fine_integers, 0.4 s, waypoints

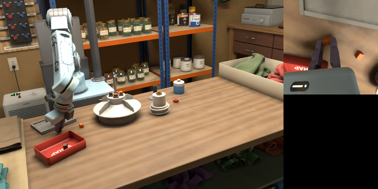R 570 -150 30, -25 -22 -94, -65 76 0, 16. Base. Camera 1591 -224 521, -86 37 -37, 42 91 -6
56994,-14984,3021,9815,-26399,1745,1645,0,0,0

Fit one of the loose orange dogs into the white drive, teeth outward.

55237,-10578,12359,15353,-23911,2705,768,1,16,0
